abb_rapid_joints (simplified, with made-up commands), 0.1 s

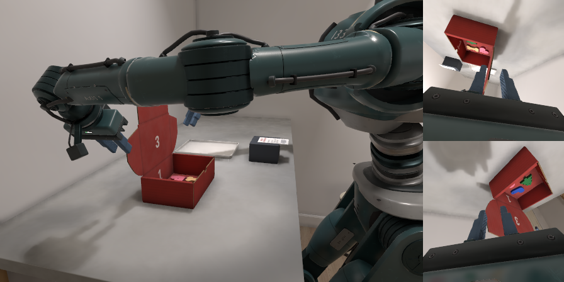R joints 91 52 -99 95 106 -49 -18, 539 -162 168, 26 54 -80, -82 56 11, 28. L joints 84 37 -88 53 133 -78 -81, 590 193 175, -5 -71 -70, 100 -2 -5, 28. Torso joints 421. Base. Camera 223 740 362, 25 -93 -27, -97 -26 0
T_ROB_R: MoveAbsJ [91.0,52.2,-98.8,95.4,106.5,-48.7,-17.8], v10, fine, tool0;
T_ROB_R: g_MoveTo 28.0;
T_ROB_L: MoveAbsJ [83.6,37.4,-88.5,53.0,132.7,-78.2,-81.1], v10, fine, tool0;
T_ROB_L: g_MoveTo 28.1;
Set_torso [420.8];
Set_base [0.0,0.0,0.0];

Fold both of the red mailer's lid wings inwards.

T_ROB_R: MoveAbsJ [84.7,49.5,-88.3,81.5,119.1,-60.3,-46.8], v600, fine, tool0;
T_ROB_L: MoveAbsJ [83.7,37.5,-88.4,53.0,132.7,-78.3,-81.1], v10, fine, tool0;
